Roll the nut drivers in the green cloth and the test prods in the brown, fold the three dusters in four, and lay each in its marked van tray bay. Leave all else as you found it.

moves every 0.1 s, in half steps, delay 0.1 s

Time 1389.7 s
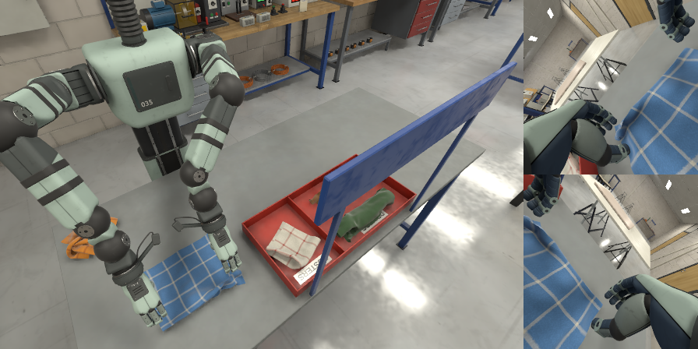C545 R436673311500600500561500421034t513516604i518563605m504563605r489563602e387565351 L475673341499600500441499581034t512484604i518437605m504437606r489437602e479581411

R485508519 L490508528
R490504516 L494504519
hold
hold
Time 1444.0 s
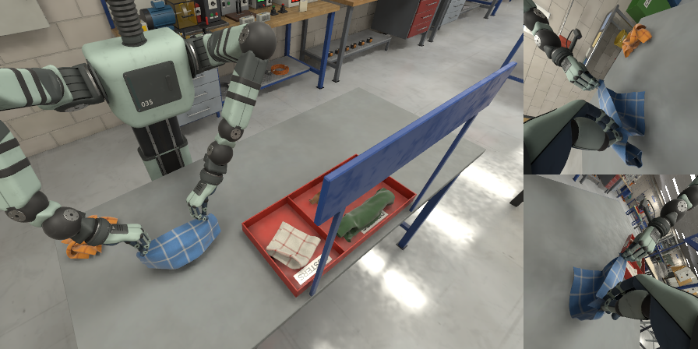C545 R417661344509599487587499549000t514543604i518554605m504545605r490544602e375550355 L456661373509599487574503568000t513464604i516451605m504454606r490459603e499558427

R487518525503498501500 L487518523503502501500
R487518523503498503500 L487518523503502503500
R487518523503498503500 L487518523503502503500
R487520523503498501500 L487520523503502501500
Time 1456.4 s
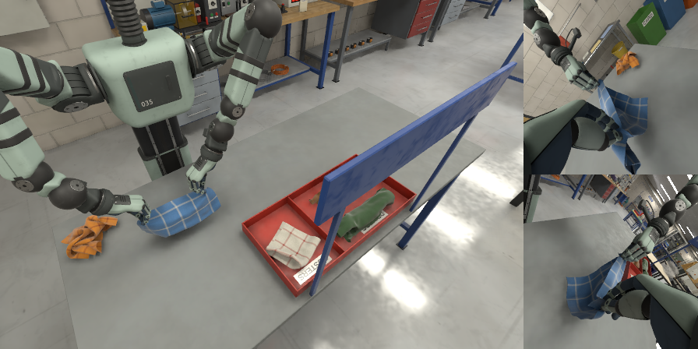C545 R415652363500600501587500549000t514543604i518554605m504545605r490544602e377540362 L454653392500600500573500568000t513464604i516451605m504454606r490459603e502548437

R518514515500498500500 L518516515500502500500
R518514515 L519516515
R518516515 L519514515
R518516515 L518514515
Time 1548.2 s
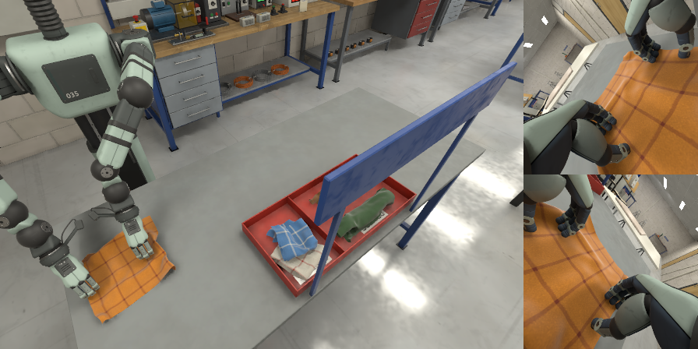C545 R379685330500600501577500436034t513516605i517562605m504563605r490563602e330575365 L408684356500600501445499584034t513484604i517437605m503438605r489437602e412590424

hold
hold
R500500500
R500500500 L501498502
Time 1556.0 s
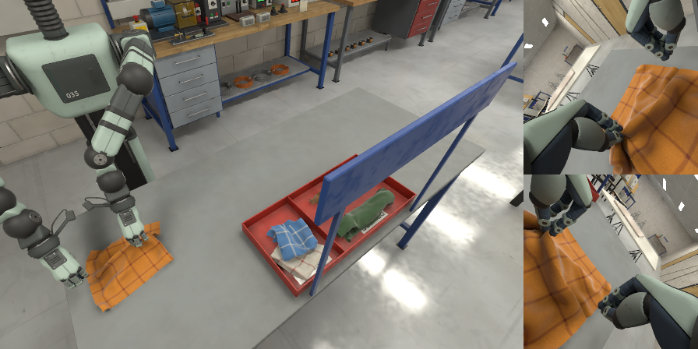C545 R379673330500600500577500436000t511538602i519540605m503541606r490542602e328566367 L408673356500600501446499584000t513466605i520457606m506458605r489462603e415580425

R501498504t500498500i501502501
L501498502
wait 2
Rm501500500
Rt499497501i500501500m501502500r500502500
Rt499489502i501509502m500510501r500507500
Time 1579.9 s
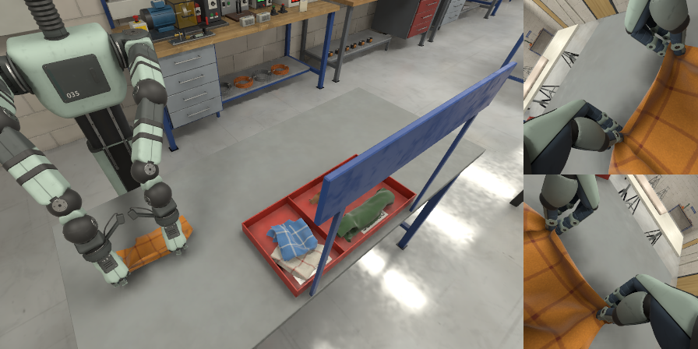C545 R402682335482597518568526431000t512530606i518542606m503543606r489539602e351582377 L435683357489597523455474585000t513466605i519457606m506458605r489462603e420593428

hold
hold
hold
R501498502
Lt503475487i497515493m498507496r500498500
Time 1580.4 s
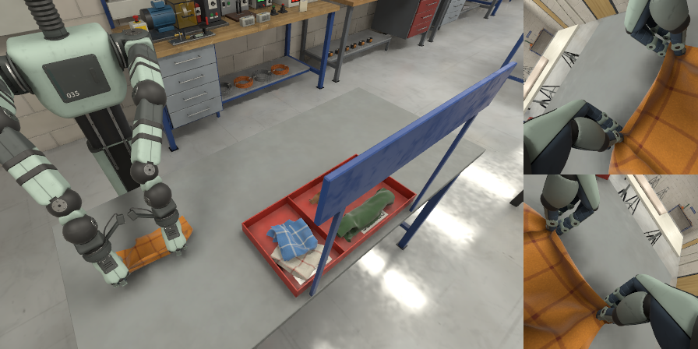C545 R402682335482597518568526431000t512530606i518542605m503543606r489539602e351582377 L435683357489597523455474585000t513466605i519457606m506458605r489462603e420594427

Lt501490495i498503498m498498499r500495499
Lt500509499i499489500m498487500r500484500
Lt500516500i500485499m499486500r500482501
Lt500518500i499484499m499486500r500487500
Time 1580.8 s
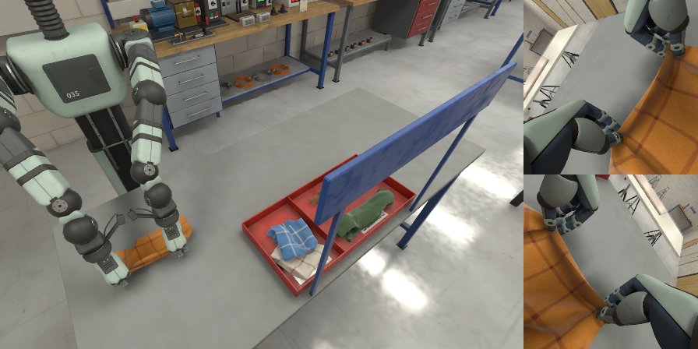C545 R403682335482597518568526431000t512530606i518542605m503543606r489539602e351582377 L435683357489597523455474585009t513471604i518449606m504448605r489449603e420594427

Lt500511501i499490500m499491501r501492500
Lt500504500i499497500m499496500r501495499
hold
Lt500499500r500498500
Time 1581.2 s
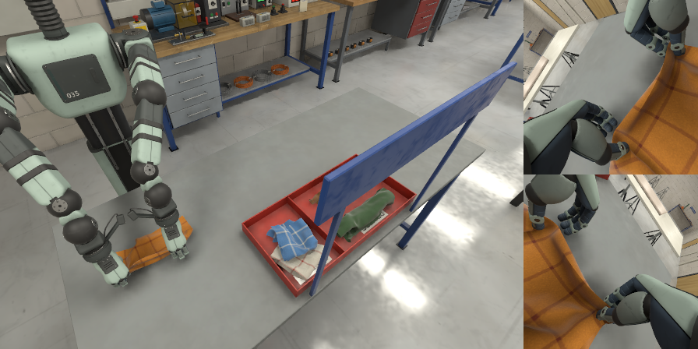C545 R403682335482597518568526431000t512530606i518542605m503543606r489539602e351582377 L435683357489597523455474585029t513482604i517440605m503440605r490440602e420594427

hold
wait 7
L500488506498500501500t500501500i500499500m500499500r500499500
L500476506494500500500
L500470506493500498500
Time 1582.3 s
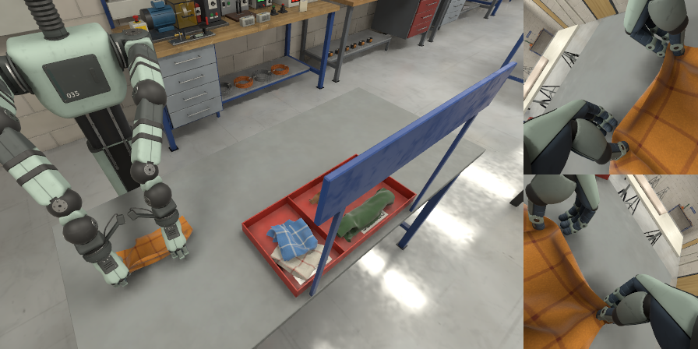C545 R403682335482597518568526431000t512530606i518542605m503543606r489539602e351582377 L435682357489597523455475585028t513481604i517440605m503440605r490439602e421593428

L501472508493498498500
L509474516492490496500
L518474522489482493500
L523474526489478491500e534476521
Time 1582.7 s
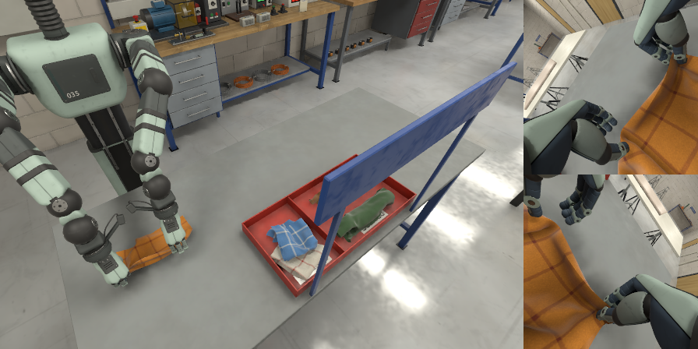C545 R403682335482597518568526431000t512530606i518542605m503543606r489539602e351582377 L436676358490598516450482585029t513482604i517440605m503440605r490439602e428583431

L523474526489476493500
L523476526489476493500
L521476525489478493500
L512486517494486496500
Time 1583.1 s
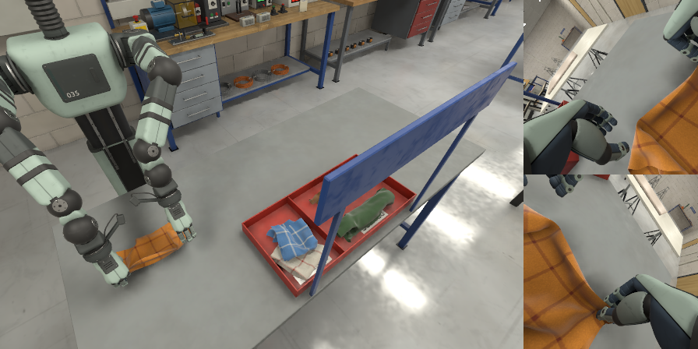C545 R403682335482597518568526431000t512530606i518542605m503543606r489539602e351582377 L442671363495600506435492576029t513482604i517440605m503440605r490439602e434578435

hold
hold
L498498501
hold
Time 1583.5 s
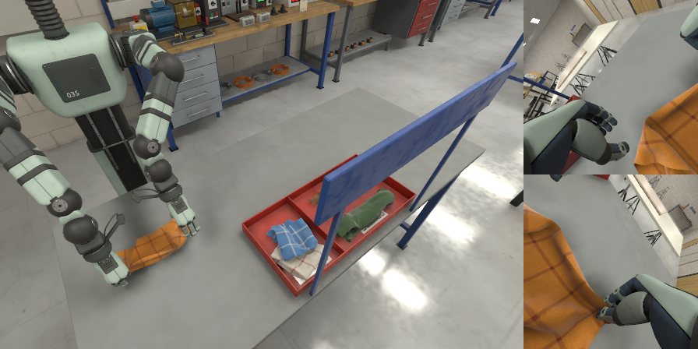C545 R403682335482597518568526431000t512530606i518542605m503543606r489539602e351582377 L443670364496600504432494573029t513482604i517440605m503440605r490439602e434578435

L499498503e510522505
Le521536512
Le523542513
Le517542513
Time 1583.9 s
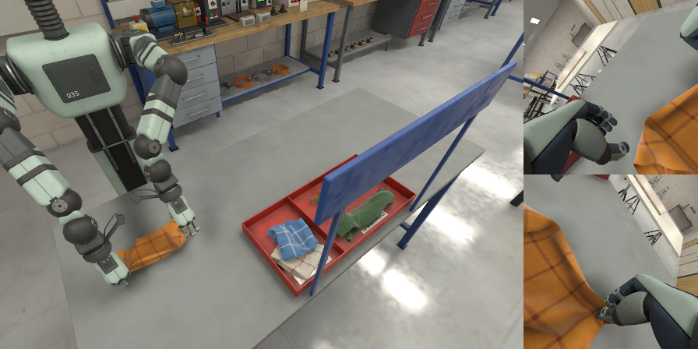C545 R403682335482597518568526431000t512530606i518542605m503543606r489539602e351582377 L442670364496600504432494573029t513482604i517440605m503440605r490439602e437581437

Le517542513
Le513542513
Le508546512
Le506548513
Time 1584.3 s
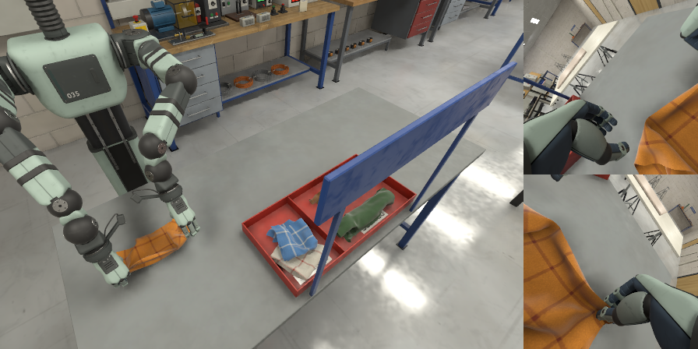C545 R403682335482597518568526431000t512530606i518542605m503543606r489539602e351582377 L443670364496600504432494573029t513482604i517440605m503440605r490439602e441589440

Le501546510
L501498502e502544512
Le497544509
L499498503e495544510
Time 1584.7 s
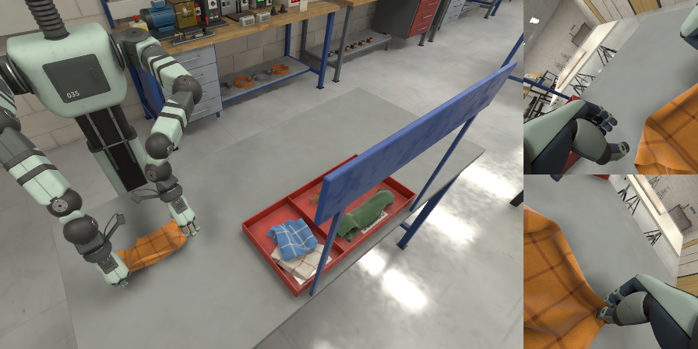C545 R403682335482597518568526431000t512530606i518542605m503543606r489539602e351582377 L443670364496600504432494573029t513482604i517440605m503440605r490439602e443599443

Le493544511
R497498503500498500500 L497500505499496498500t500499500i500501500m500501500r500502500e490540508
R497498503497492497500 L496504508499484498500t500496499i500502499
R496498501496486495500 L492506509497476499500t500500501i501500500m500499500r500501500
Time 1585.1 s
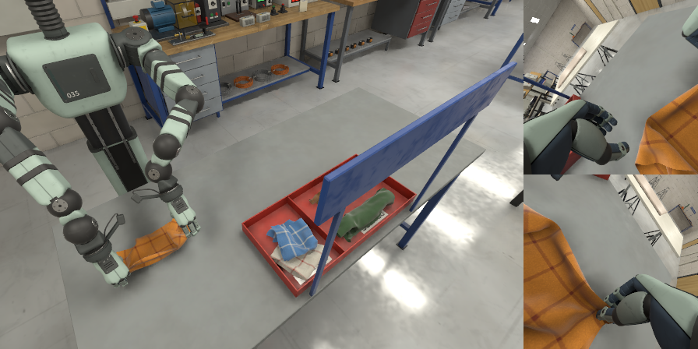C545 R403682335482597518569525432000t512530606i518542605m503543606r489539602e351581376 L443670365496600504430495571029t513481604i517440605m503440605r490439602e441610446

R496498501496484493500 L492506507497472499500t500498500i500501500m501500500
R497498503496484493500 L492506507499472496500t500493499i500504500m500502500
R497498503494484494500 L492506509499472496500t500501500i500501501m500501501
R495498504494482494500 L492508509499472498500t500502500i500499500
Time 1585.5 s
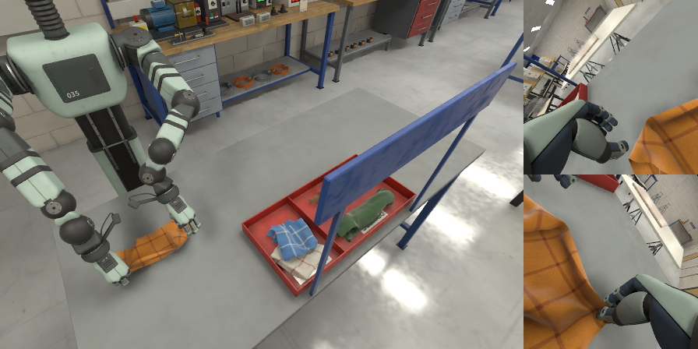C545 R402683335485598513577520440000t512530606i518542606m503544606r489539602e349580375 L442672366497600502417497556022t513477604i518443605m503441605r490440602e437611443

R497498503496482495500 L492508509499470498500
R497498503496486495500 L492508509499470498500i500499500
R497498503496490495500 L490510508499470498500
L486512509499468498500
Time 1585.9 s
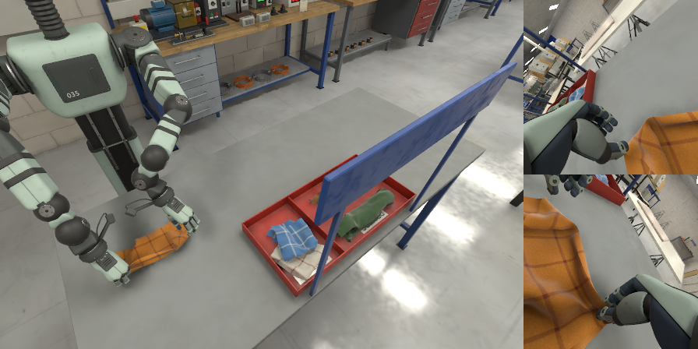C545 R402682335488599507585514449000t512530606i518542606m503544606r489538602e347580374 L441674367498600500407498536027t513480604i518441605m503440606r490440602e430613438

R499498503499496498500 L484512509501468497500e457506476
R499498503499496496500 L483514507501468497500
L483514507499468498500
R499498503497498499500 L486514509499472498500
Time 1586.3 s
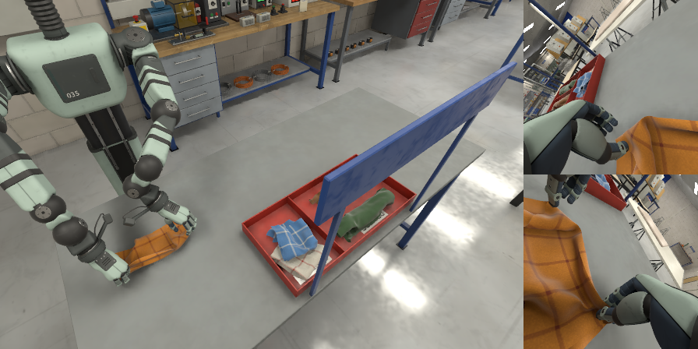C545 R402682335490599506586512451000t513530606i518542606m503544606r489538602e346580373 L438677368499600500401499515027t513480604i518441605m503441606r490440602e423614435

L490518508499482498500
L496520506499492498500
L497522505500496500500
L497520505500496500500
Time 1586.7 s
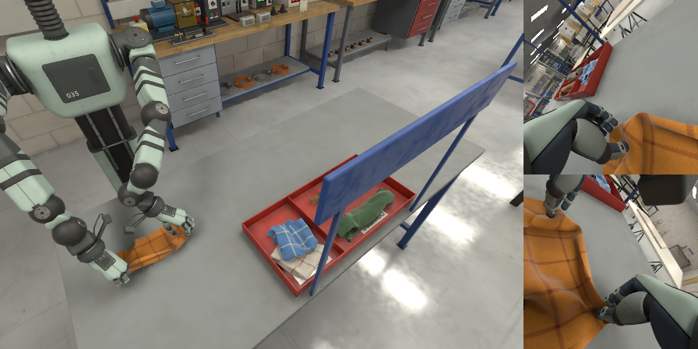C545 R402682335490599505587511452000t513530606i518542606m503544606r489538602e346579373 L436682368501600500400501500027t513480604i518441605m503441606r490440602e416614432

L497510505
hold
hold
hold
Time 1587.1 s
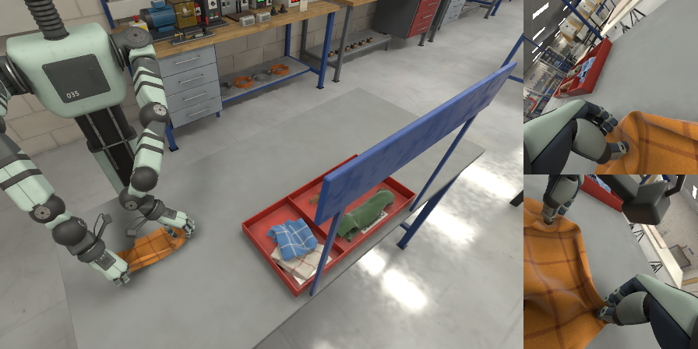C545 R402682335490599505587511452000t513530606i518542606m503544606r489538602e346579373 L435684368501600500400501499027t513480604i518441605m503441606r490440602e416614432

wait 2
R498496507 L499496509
L497494511
R498496507
R499496504
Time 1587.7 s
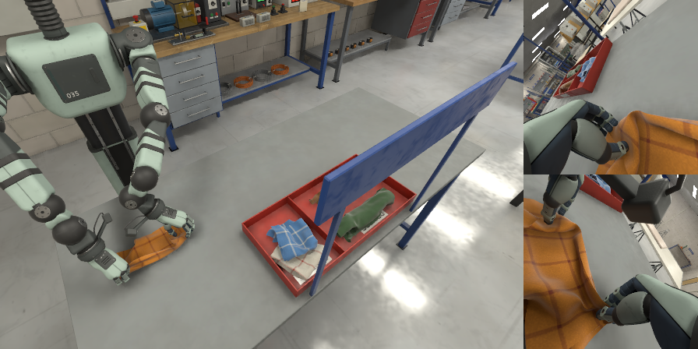C545 R402682336490599505587511452000t513530606i518542606m503544606r489538602e346579373 L435684369501600500400501499027t513480604i518441605m503441606r490440602e416615432

hold
hold
L495500504
L492504502499500503500
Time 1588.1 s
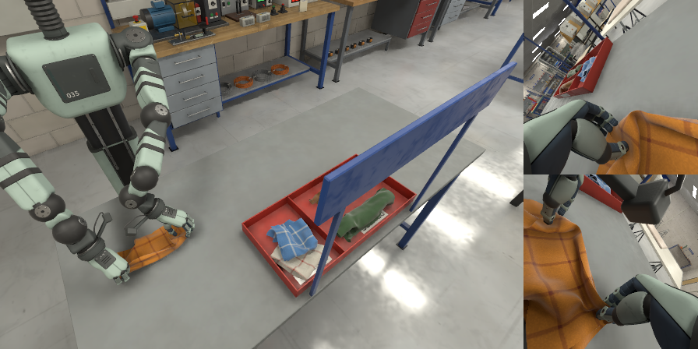C545 R402682336490599505587511452000t513530606i518542606m503544606r489538602e346579373 L435684369501600500400501499027t513480604i518441605m503441606r490440602e416615432

hold
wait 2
L499500504
L499502504
L499502504
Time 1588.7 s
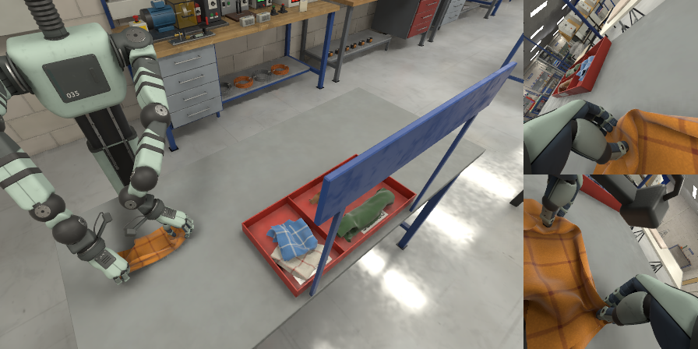C545 R402682336490599505587511452000t513530606i518542606m503544606r489538602e346579373 L434684369499600500400499499027t513480604i518441605m503441606r490440602e416615432

L497504505
Lm500500499
hold
L499504504
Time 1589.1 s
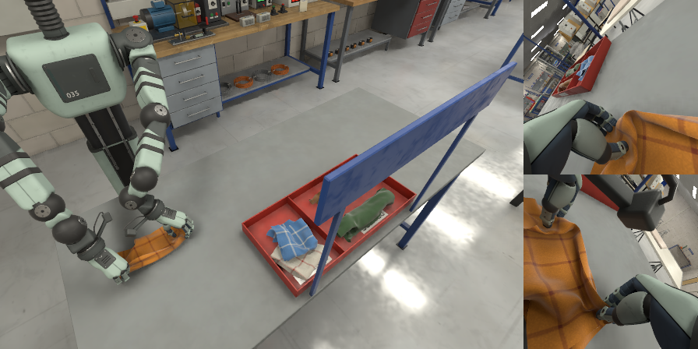C545 R402682336490599505587511452000t513530606i518542606m503544606r489538602e346579373 L434685369499600499400499499027t512480604i518441605m503441605r490440602e416615432

hold
Lt500501501
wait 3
L499504504
hold
Lt501502500
hold
L499504504501500504500
L499502504
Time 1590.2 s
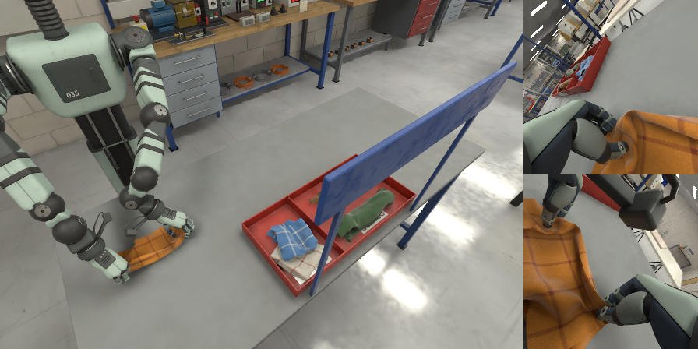C545 R402682336490599505587511452000t513530606i518542606m503544606r489538602e346579373 L434685369499600499400499499027t512480604i518441605m503441605r490440602e416615432

Lt502502501
Lm500500501
L497502505
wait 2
L499504504
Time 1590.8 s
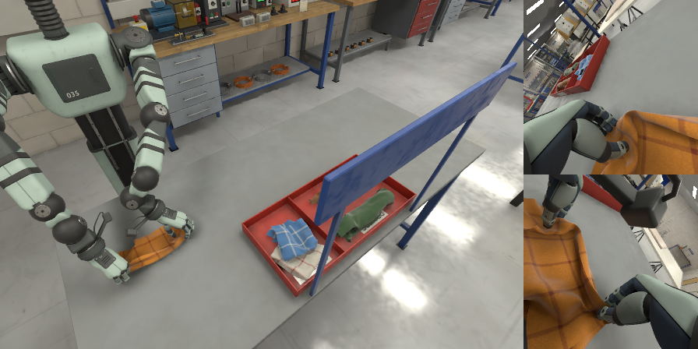C545 R402682336490599505587511452000t513530606i518542606m503544606r489538602e346579373 L435685369497600500400497499027t513480605i518441605m503441605r490440602e416615432

Lt501502500
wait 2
L497504505501498502500
L497504505499498504500
L499502504499500504500
Lt501501500m501500500
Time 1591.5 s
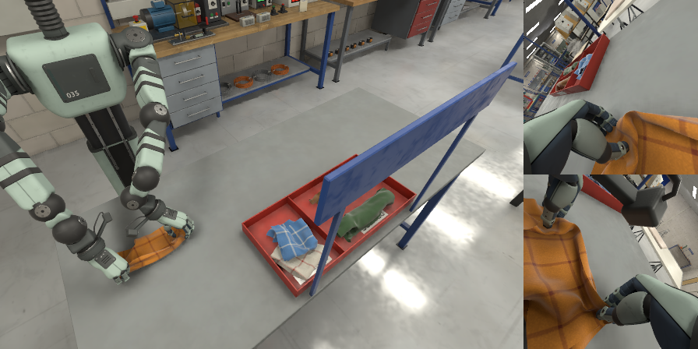C545 R402682336490599505587511452000t513530606i518542606m503544606r489538602e346579373 L435685369496600500400496498027t513481605i518441605m503441605r490440602e416614432

L497504505
hold
L497502505m500499501
hold
Lm500498501
hold
Lm499498501
Lt501500500
Lt500499500
Lt500497500i500504500m500502501r500504500
L497504505t500495500i500505500m500504500r500505500
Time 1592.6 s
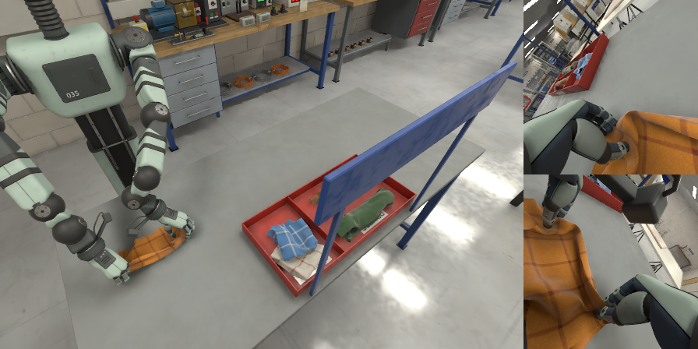C545 R402682336490599505587511452000t513530606i518542606m503544606r489538602e346579373 L435685369495600500400495498027t513481604i518441605m503442605r490440602e417615432

Lt500495500i500506500m500505500r500505500
Lt500495500i500506500m500504500r500505500
Lt500495500i500506500m500504501r500505500
Lt500495500i500506500m500504501r500505500
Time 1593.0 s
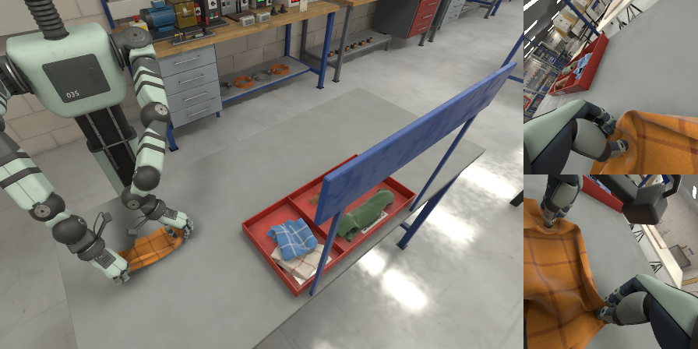C545 R402682336491599505587511452000t513530606i518542606m503544606r489538602e346579373 L434685369495600500400495499017t513477605i518448606m503447605r490446602e416615432

Lt500494500i500506500m500505501r500505500
Lt500494500i500506500m500505500r500505500
L500502506t500493500i500507500m500506500r500506500
Lt500492500i500507499m500506500r500506500
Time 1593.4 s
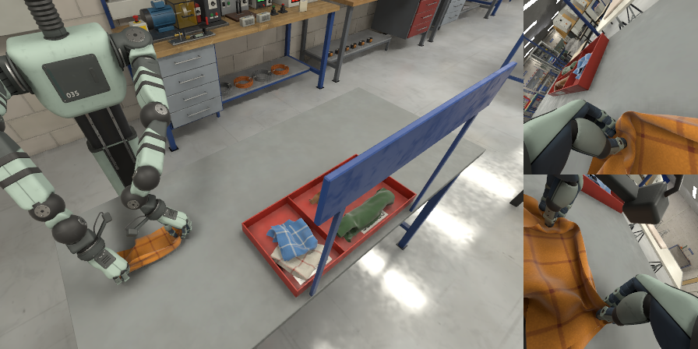C545 R402682336490599505587511452000t513530606i518542606m503544606r489538602e346579373 L434685369495600500400495499008t513474605i518454606m503453606r490453602e417614432

Lt500492499i500507498m500506500r500506500
L502504506t500495499m500506500r500506500
Lt501489497m500503499
L500504506t502478492i498510496m501505497
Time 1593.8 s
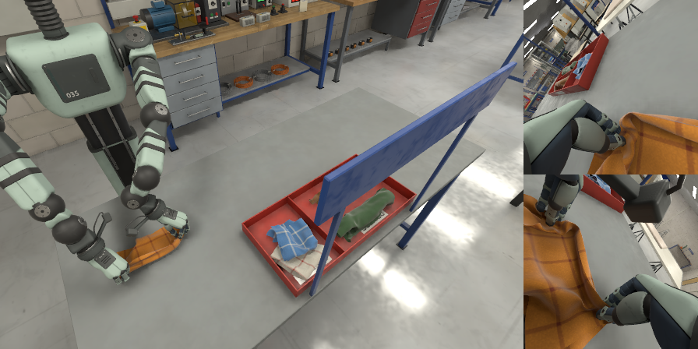C545 R402682336490599505587511452000t513530606i518542606m503544606r489538602e346579373 L434685369495600500400495498001t512472606i518459605m503458606r490459603e417614432

Lt503468486i497515493m501507495r500502499
Lt504466483i498518491m501509494
Lm501509495
Lt504467484
hold
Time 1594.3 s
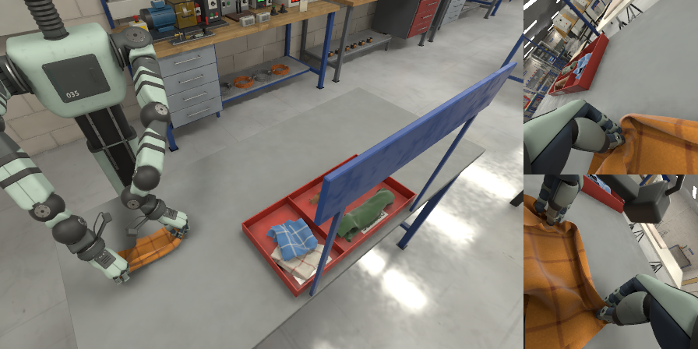C545 R402682336490599505587511452000t513530606i518542606m503544606r489538602e346579373 L434685369495600500400495498000t513470606i518459605m505458606r489462602e417614432

Li498517491
hold
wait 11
L501496504499502498500
L501490504501504496500
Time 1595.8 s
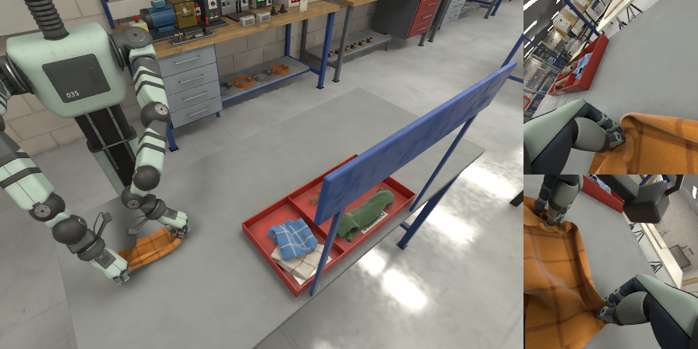C545 R402682336490599505587511452000t513530606i518542606m503544606r489538602e346579373 L434685369495600500400495499000t514469606i518459605m507458606r489462602e417614432

L501484502500504494500
L498480501500506494500
L503480501501512496500
L506480500499520498500
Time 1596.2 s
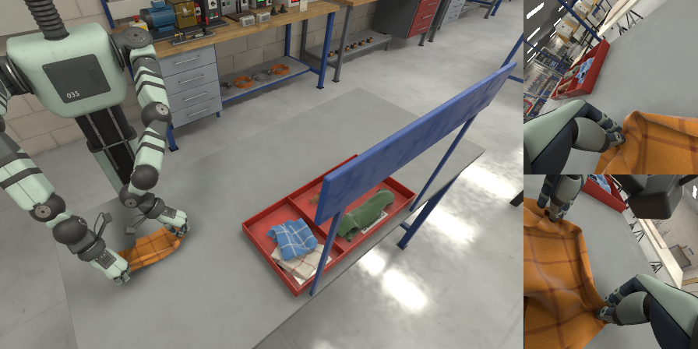C545 R402682336490599505587511452000t513530606i518542606m503544606r489538602e346578373 L435682368499600500400499503000t514469605i518458605m507458606r489462602e418614433

L510478499500526500500
L512480498500524500500
L506488500500514500500
hold
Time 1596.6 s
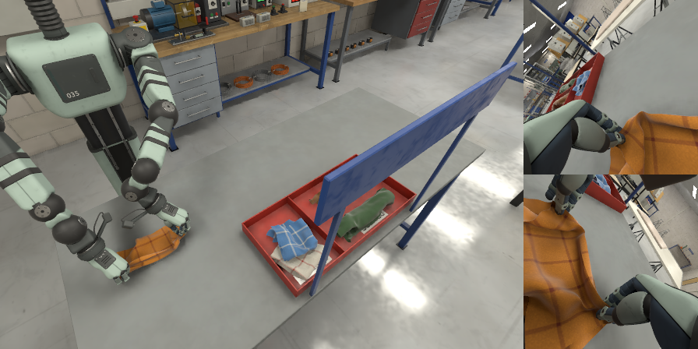C545 R402682336490599505587511452000t513530606i518542606m503544606r489538602e346578373 L437678367500600500402500520000t514469605i518458605m507458606r489462602e424614435

hold
hold
hold
hold
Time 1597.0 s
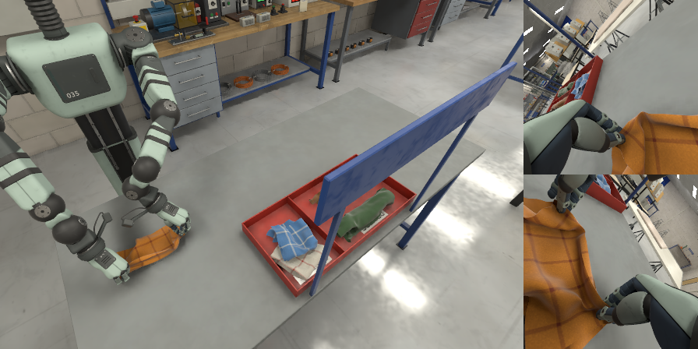C545 R402682336490599505587511452000t513530606i518542606m503544606r489538602e346578373 L437678367500600501402500521000t514469606i518458605m507458606r489462602e424614435

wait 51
L501496504500502500500
R497494505499506498500 L504494501498512501500
R497488505499512496500 L510490499498524501500
R498486507497514497500 L513490500498528501500
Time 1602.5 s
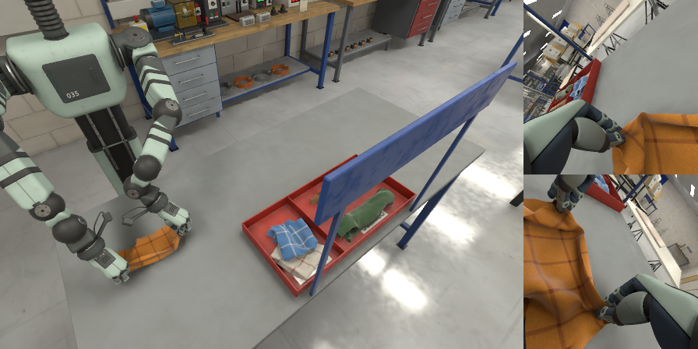C545 R402681336492600505585510449000t513530606i518542606m503544606r489538602e346578373 L438677367500600500404500527000t514469606i518458605m507458606r489462602e425614436

R496486508497514497500 L513490502498528501500
R496486508497514497500 L513490502500528500500
R496488508497514497500 L513490500500530500500
R498488507499514496500 L512490498498530501500
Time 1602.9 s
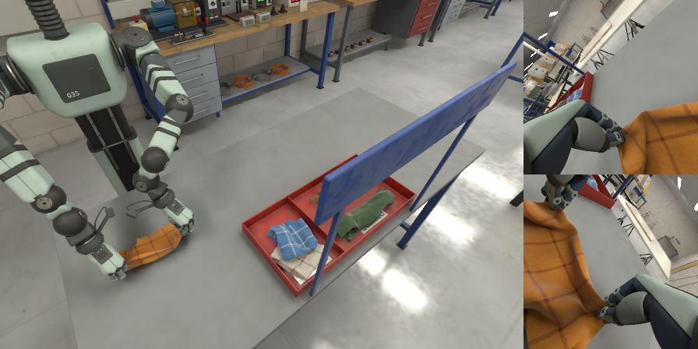C545 R401679337495600504579506439000t512530606i518542606m503544606r489538602e346573374 L441675366500600500413500550000t514469606i518458605m507458606r489462602e436612442

R496486506499516498500 L511490501498528501500
R492478513497514499500 L503482510499522498500
R490470520497512497500 L494474519499518498500e524498522
R488468521497512497500 L489472525500518500500
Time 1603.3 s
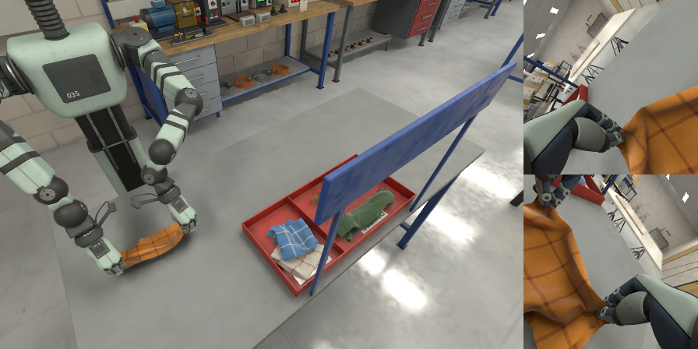C545 R401675339497600503573504432000t512530606i518542606m503544606r489538602e346570375 L443673367500600500422501563000t514469606i518458605m507458606r489462602e441610446

R486466521497512499500 L489474525501518502500
R487466523497510499500 L490472522498516501500
R488468523497510497500 L490472522500516500500
R488468521497512497500 L490472522500518500500
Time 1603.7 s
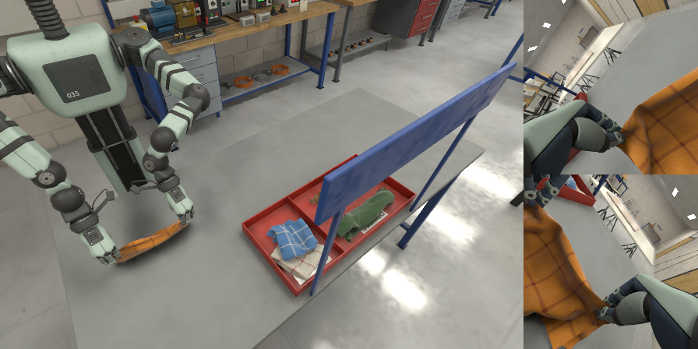C545 R398668343499600501567502426000t512530606i518542606m503544606r489538602e345562377 L441667372500600499431501573000t514469606i518458605m507458606r489462602e446609451

R486468521497512499500 L489472525500516500500
R483470526 L486474528500512500500
R480472530500504500500m501489494 L482472529500508500500
R480474530500504500500e487476504 L480472530500504500500e510478505
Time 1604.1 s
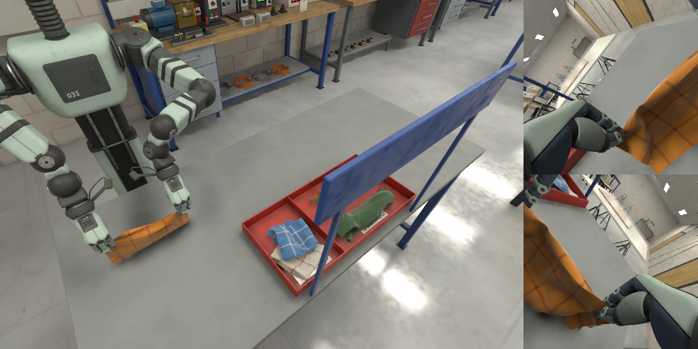C545 R394661349500600500561500421000t512530606i518542606m502544606r489539602e343553380 L438661378500600499440501580000t514469606i518458605m507458606r489462602e451607456

R480474530500504500500 L480472530500504500500e511468503
R480474530500504500500 L481474531502504499500e514468504
R481472531500504500500 L481474531502504499500e511462501
R481472531 L481472531501504502500e512462505
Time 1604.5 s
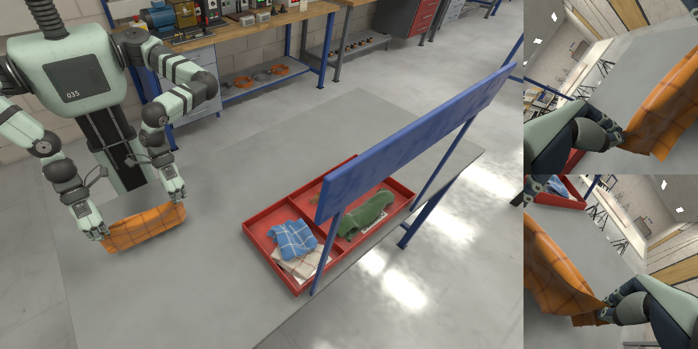C545 R390655356500600500559500419000t511530606i518542606m501543606r489539602e341547382 L434655384500600499442501582000t514469606i518458605m507458606r489462602e454599457

R481474531500504500500 L481472531501504502500e510464505
R480476530 L480476530500504500500e507462502
R480478530500502500500 L480478530500504500500e505460503
R480480530502502499500 L479480532e505460503
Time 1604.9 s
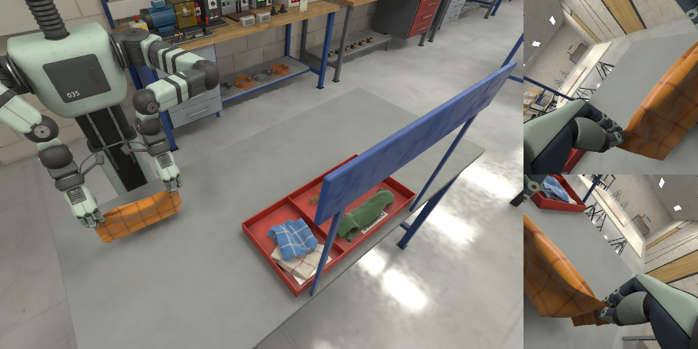C545 R387651361500600499557500418000t511530606i518542606m501544606r489539602e339542385 L430651390500600499444501583000t514469606i518458605m507458606r489462602e455593458

R481480527500502500500 L480480530500502500500e503456501
R487488517500502500500 L489488518
R494496508
L498498501502500499500
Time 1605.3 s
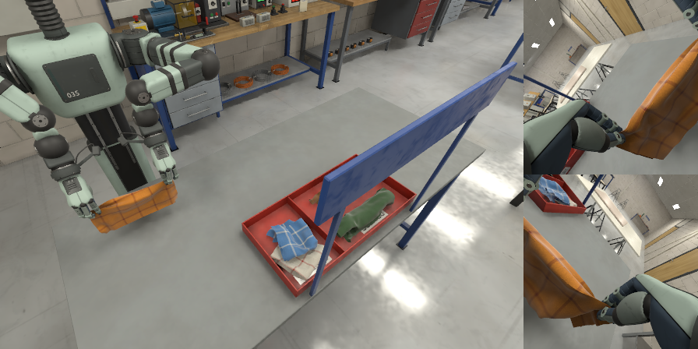C545 R384648366500600500556500417000t511530606i518542606m501544606r489539602e338538387 L428648395500600499445501584000t514469606i518458605m507458606r489462602e456585459

hold
hold
hold
hold
